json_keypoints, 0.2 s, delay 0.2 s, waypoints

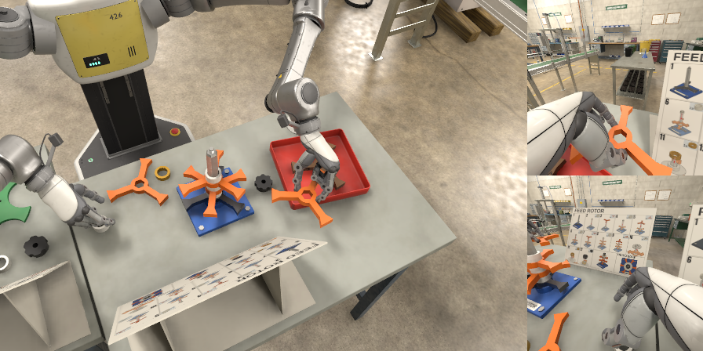R 595 -163 86, -2 54 -84, 100 5 1, 34, tips 13 16 134, 16 86 135, 6 47 80, -11 43 71. L 786 290 135, 31 -45 -84, -83 -56 -1, 24, tips 14 -22 134, 17 -77 135, 7 -47 70, -11 -45 61. Base. Camera 1185 -99 997, -47 30 -83, 46 89 6
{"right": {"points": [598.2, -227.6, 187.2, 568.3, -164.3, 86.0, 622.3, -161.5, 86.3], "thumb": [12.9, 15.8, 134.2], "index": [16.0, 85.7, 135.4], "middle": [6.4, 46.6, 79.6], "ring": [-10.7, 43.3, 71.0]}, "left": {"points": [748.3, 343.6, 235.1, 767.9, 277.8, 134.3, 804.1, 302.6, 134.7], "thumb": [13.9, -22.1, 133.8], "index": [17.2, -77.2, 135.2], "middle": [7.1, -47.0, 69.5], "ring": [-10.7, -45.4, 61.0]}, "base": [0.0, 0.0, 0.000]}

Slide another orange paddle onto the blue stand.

{"right": {"points": [582.6, -284.3, 162.2, 555.5, -218.9, 61.6, 609.4, -218.7, 61.6], "thumb": [12.5, 15.5, 134.1], "index": [16.0, 85.8, 135.5], "middle": [6.4, 46.8, 79.2], "ring": [-10.7, 43.2, 70.4]}, "left": {"points": [688.2, 313.4, 294.6, 699.3, 247.5, 193.8, 726.3, 258.6, 193.8], "thumb": [15.7, -43.0, 129.1], "index": [19.4, -56.6, 130.0], "middle": [7.1, -47.4, 68.5]}, "base": [-0.2, 0.0, 0.000]}
